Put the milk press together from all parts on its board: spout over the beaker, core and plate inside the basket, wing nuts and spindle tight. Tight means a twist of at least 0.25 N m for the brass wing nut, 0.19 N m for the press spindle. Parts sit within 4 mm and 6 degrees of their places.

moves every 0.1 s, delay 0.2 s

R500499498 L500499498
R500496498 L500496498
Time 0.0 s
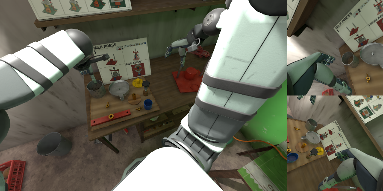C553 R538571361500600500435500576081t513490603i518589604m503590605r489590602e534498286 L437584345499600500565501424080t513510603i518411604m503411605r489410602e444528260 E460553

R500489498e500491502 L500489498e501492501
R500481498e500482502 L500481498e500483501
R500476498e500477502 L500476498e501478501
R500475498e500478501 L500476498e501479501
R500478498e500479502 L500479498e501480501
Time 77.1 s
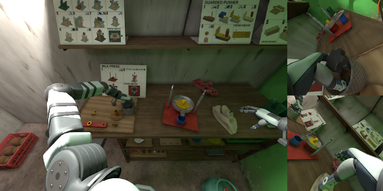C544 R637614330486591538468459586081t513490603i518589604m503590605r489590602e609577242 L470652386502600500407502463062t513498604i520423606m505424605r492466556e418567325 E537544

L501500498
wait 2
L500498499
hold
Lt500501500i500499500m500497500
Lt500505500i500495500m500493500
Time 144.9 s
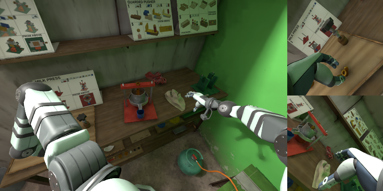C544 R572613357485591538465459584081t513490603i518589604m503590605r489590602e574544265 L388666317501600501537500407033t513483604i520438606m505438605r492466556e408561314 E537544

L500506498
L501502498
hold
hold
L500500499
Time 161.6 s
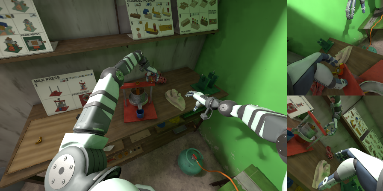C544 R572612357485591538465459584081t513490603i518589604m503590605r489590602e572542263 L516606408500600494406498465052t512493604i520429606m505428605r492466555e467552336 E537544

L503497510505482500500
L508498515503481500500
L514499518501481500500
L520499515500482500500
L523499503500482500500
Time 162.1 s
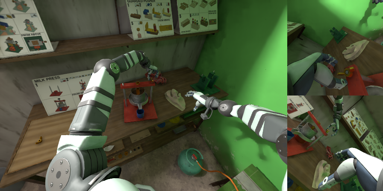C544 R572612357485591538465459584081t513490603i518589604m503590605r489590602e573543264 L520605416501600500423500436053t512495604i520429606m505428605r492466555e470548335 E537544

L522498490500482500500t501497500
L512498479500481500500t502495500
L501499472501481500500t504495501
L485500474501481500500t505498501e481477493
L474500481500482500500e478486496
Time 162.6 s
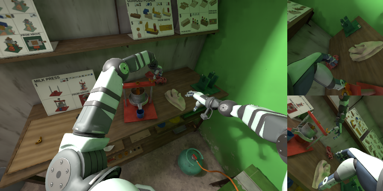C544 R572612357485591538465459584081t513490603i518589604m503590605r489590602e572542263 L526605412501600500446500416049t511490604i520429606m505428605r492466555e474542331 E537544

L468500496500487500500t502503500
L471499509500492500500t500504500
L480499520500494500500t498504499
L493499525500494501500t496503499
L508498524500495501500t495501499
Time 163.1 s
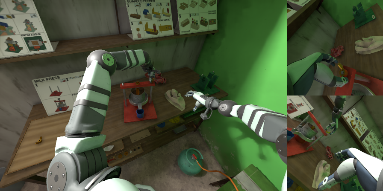C544 R572612357485591538465459584081t513490603i518589604m503590605r489590602e573543264 L513606414501600500466501406054t517495605i520429606m505428605r492466555e467539331 E537544

L520498517500495500500t495498500
L526499503500495500500t496495500
L526499489500495500500t499495500
L518500477501494499500t502494501
L507500470501494499500t505495501
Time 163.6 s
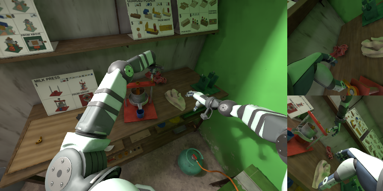C544 R572612357485591538465459584081t513490603i518589604m503590605r489590602e572543263 L521606419500600499475500403054t507495604i520429606m505428605r492466555e482547331 E537544

L493500470500494500500t507498501
L480500476500494501500t506502500
L472500491500494500500t503504500
L471499505500495500500t501505500
L478499518500495500500t499504500
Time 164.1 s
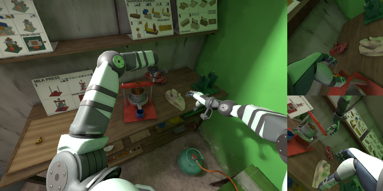C544 R572612357485591538465459584081t513490603i518589604m503590605r489590602e572542264 L516606409501600501485501401048t516489605i520429606m505428605r492466555e472537330 E537544

L489499525500495500500t496503500
L505499524500495500500
L517498519500494500500t494497500
L526499505500495500500t497495500
L529499492501495500500t500494500
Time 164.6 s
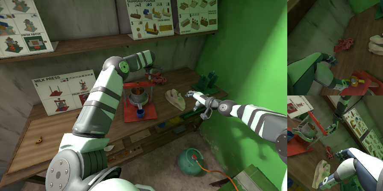C544 R572612357485591538465459584081t513490603i518589604m503590605r489590602e573543264 L515606421501600500497500400057t510498604i520428606m505428605r492466555e482547332 E537544

L520500479501494500500t503494500
L510500470500494500500t505496501
L494500469500494500500t505499501
L481500474500494500500t504502500
L472500488500494500500t502504500
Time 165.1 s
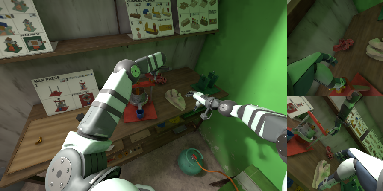C544 R572612357485591538465459584081t513490603i518589604m503590605r489590602e572542264 L520606411501600500505500400047t512488605i520428606m505428605r492466555e484542329 E537544

L470499501500495500500t500505500
L476499515500495500500t498505500
L486499524500494500500t496503500
L501499525500494501500t495500500
L514499520500494500500t495496500
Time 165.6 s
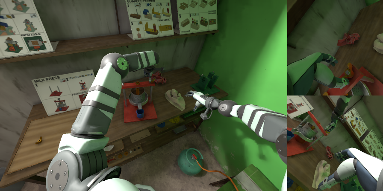C544 R572612357485591538465459584081t513490603i518589604m503590605r489590602e572543264 L508606416501600500517500402057t515498604i520428606m505428605r492466555e479542331 E537544

L526499507500495500500t498494500
L529499494501496500500t501493500
L523499480501495500500t504494500
L511500471500494500500t506497500
L496501468500494500500t505501500
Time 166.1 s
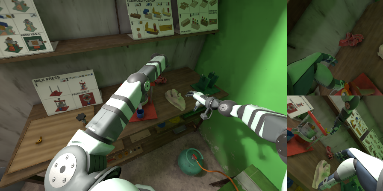C544 R572612357485591538465459584081t513490603i518589604m503590605r489590602e572543263 L519606416501600500527500404048t510489604i520428606m505428605r492466555e496557328 E537544

L482500472500494500500t503503500
L473499483500494500500t501504501
L470499497500494500500t499505501
L475500512500495500500t497504500
L483500521500494500500t495502500
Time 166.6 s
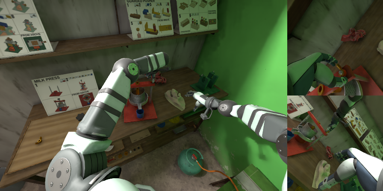C544 R572612357485591538465459584081t513490603i518589604m503590605r489590602e572542264 L511607409501600500536500407051t517492605i520428606m505428605r492466555e484544330 E537544

L495499520500495501500t495499500
L505499516500495500500t496496500e538550498
L515498509501498500500t499494500e529543496
L518497502t501494500
L515497497t503495500
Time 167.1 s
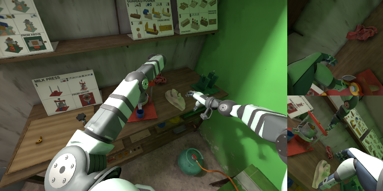C544 R572612357485591538465459584081t513490603i518589604m503590605r489590602e572543264 L508607419501600500544499410055t509496604i520428606m505428605r492466555e496561330 E537544

L510498495t505496500
L507499495t507498501
L505500496t509500501
L501498497t510501501
L496495498t512503501
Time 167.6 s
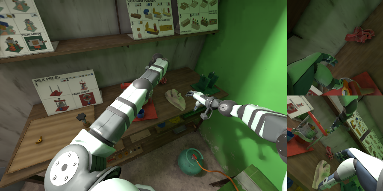C544 R572611357485591538465459584081t513490603i518589604m503590605r489590602e573543264 L514606419500600500543500410048t506489604i520428606m505428605r492466555e499564329 E537544

L495491498t512504501
L496489496t510505500
L499488490t506505500
L501488482t504505500e504489496
L501493475500499499500t498504500e500479495
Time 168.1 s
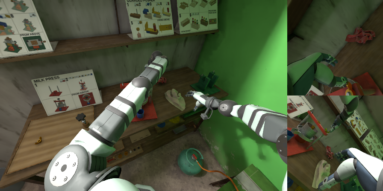C544 R572612357485591538465459584081t513490603i518589604m503590605r489590602e572542263 L512602418501600500544500410051t519492605i520428606m505428605r492466555e498561328 E537544

L501498471t495501500e490466497
L503500471t494499500e483464498
L503499477500500501500
L501500485
Lt499500500
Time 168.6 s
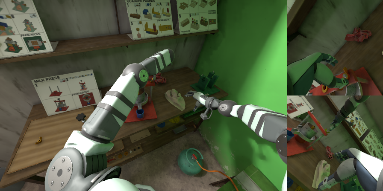C544 R572611357485591538465459584081t513490603i518589604m503590605r489590602e572542264 L515600407501600501544500410052t514493605i520428606m505428605r492466555e492545327 E537544

L501500496
hold
hold
hold
hold
L498499497
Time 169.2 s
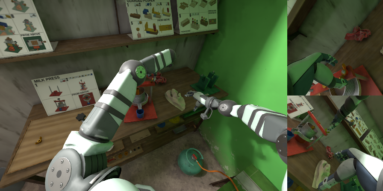C544 R572612357485591538465459584081t513490603i518589604m503590605r489590602e572542264 L515601406501600500544500410052t513493605i520428606m505428605r492466555e491544327 E537544

L498500498
hold
hold
hold
L500499496
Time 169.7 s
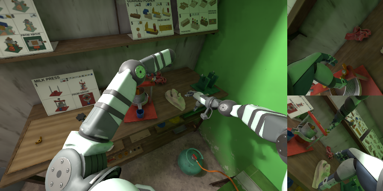C544 R572612357485591538465459584081t513490603i518589604m503590605r489590602e572542264 L514601406501600500544500410052t513493605i520428606m505428605r492466555e491544327 E537544

hold
L499499496
L499499496
hold
hold
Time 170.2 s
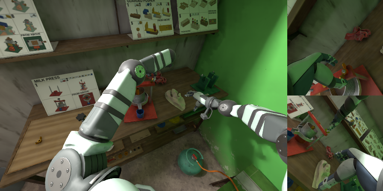C544 R572612357485591538465459584081t513490603i518589604m503590605r489590602e572542264 L515601406501600500544500410052t513493605i520428606m505428605r492466555e491544327 E537544

L498501498500506501500t500499500i500501500m500502500
L498504498500511501500t500496500i500505500m500505500
L498506498500510501500t500492500i500508500m500508500
L498508498500506500500t500490500i500510500m500510500
L500509499501503500500t500490500i500505500m500505500
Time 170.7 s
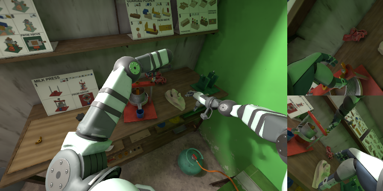C544 R572612357485591538465459584081t513490603i518589604m503590605r489590602e572542264 L514603406499600500533500406041t513488605i520434606m505434605r492466555e486541328 E537544

L500509499500503500500t500496500i500505500m500505500
L500507498500508500500t499496500i500503500m500503500
L499503498500514500500t500492498i500506499m500505499r500500499
L498500498500518500500t500499500i500501500m500501500r500500501
L498499498500519500500t500501500r500500501
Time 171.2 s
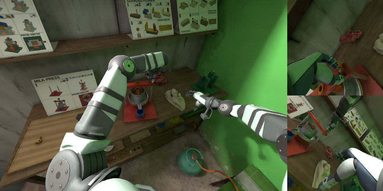C544 R572612357485591538465459584081t513490603i518589604m503590605r489590602e572542264 L514607406499600500518500402023t513478604i520442605m505442605r492466555e480540329 E537544

L499498499500519500500
L500499499500519500500
L500499499500519500500t497501500r500500499
L500499499500518500500t495500500
L500499498500515500500
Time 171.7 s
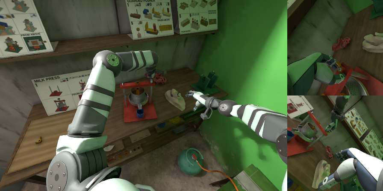C544 R572612357485591538465459584081t513490603i518589604m503590605r489590602e572543264 L514607407499600500484500401027t516481605i519441606m505441605r492466556e469538330 E537544

L500499498500513500500t493499500
L500499498500513500500i501501499
L500499498500513500500t492499499
L500499499500513500500t491499499
L500499499500513499500i502502500
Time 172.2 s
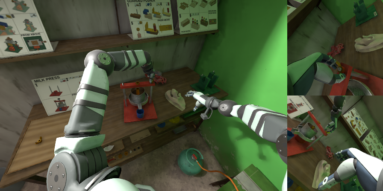C544 R572612357485591538465459584081t513490603i518589604m503590605r489590602e572543264 L514607407499600500461500408027t516480605i519440605m505441605r492466555e464538330 E537544

L500498498500513499500t489499499
L500498498501512500500i502502500
L500499498501511500500t488499499i502503500
L500499498500509500500t487498498i503503500
L500499498500506500500t486498498
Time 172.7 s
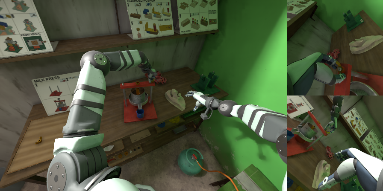C544 R572612357485591538465459584081t513490603i518589604m503590605r489590602e572543264 L514607407500600501446500416027t517481605i519440605m505441605r492466555e460539331 E537544

L500499498500504500500t485498498
Lt484497498i503504499
hold
Lt483496498
Lt482496498
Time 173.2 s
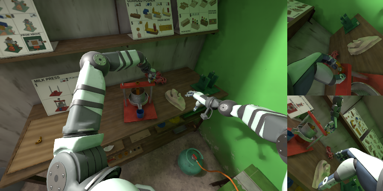C544 R572612357485591538465459584081t513490603i518589604m503590605r489590602e572542264 L514607407500600500442500419027t517481604i520441605m505441605r492466555e460539331 E537544

Lt482496497
Lt481496497
Lt481495497
Lt481495497e506499500
L500498497t480495496i502504500e511493497
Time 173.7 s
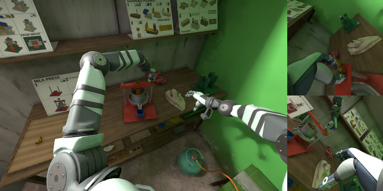C544 R572612357485591538465459584081t513490603i518589604m503590605r489590602e572542264 L514607407500600500442500418027t515481605i520441605m505441605r492466555e460539331 E537544

Le515491495
Lt480494496e517491494
Le518493495
L500498498500503500500e519495496
Li502505499e520497496
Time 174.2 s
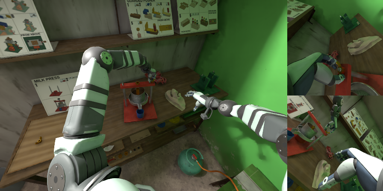C544 R572612357485591538465459584081t513490603i518589604m503590605r489590602e572543264 L514607407500600500442500418027t514481605i520441606m505441605r492466555e466534328 E537544

Lt480494495e520499496
L500499497e520501497
Lt480493495e521504497
Li502505498e521506498
L500498497500503501500t481493496e520508499
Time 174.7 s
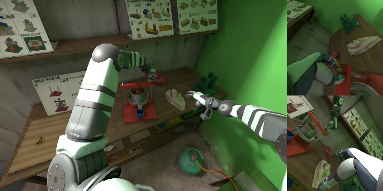C544 R572612357485591538465459584081t513490603i518589604m503590605r489590602e572543264 L514607407500600500442500418027t513481604i520441606m505441605r492466555e476532325 E537544

Le519510500
L501498497t482494496e519512501
Lt482495496i502504499m500498500e518513502
L501499497500496499500t482497496i502502499m500497500
L502499497500488499500t483498496
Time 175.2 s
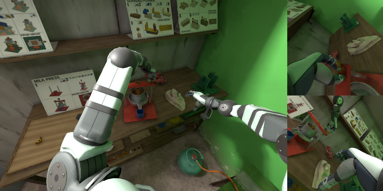C544 R572612357485591538465459584081t513490603i518589604m503590605r489590602e572542264 L514607407499600500443500418027t513480604i520441605m505440605r492466555e487535323 E537544

L501497497500484499500t484498497i502501500
L501494497500484500500t487499497
L500489498500489500500t490500498i501500500
L500484498t493499499i501500500
L499475497501499500500t497498500
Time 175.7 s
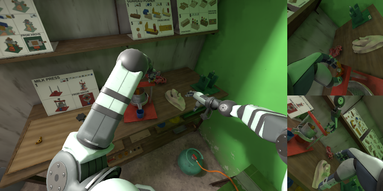C544 R572612357485591538465459584081t513490603i518589604m503590605r489590602e572543264 L514605407501600500466500406031t502483603i521440605m505438605r492466555e493532318 E537544

L499468496t502498501
L494471494500498500500t511501502i499499500
L486480491500495500500t512502502i498498501e500491491
L473493486500491500500
L461501480500488500500i499499500
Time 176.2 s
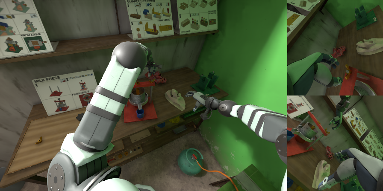C544 R572612357485591538465459584081t513490603i518589604m503590605r489590602e572543264 L510593405501600501471501404031t510482604i520439605m505438605r492466555e492526314 E537544

L453507477500486499500t502500500
L450511476501485499500t501500500
L450514476500485500500
L450515477500485500500
L451516477500485500500
